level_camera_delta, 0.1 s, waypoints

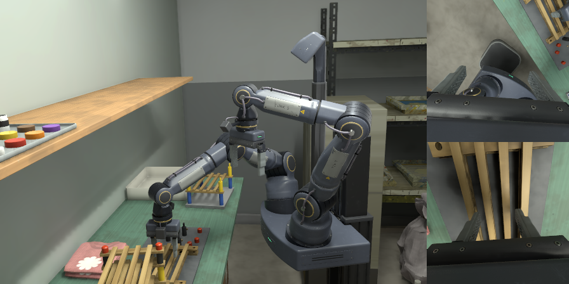R -200 721 1315, 0 100 1, 99 0 -13, 60. L 88 383 1210, 0 100 0, -62 0 79, 110. Base. Camera 793, -1 24 97, 100 4 0

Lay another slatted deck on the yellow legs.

R499529497499499500500 L500500501500501500500
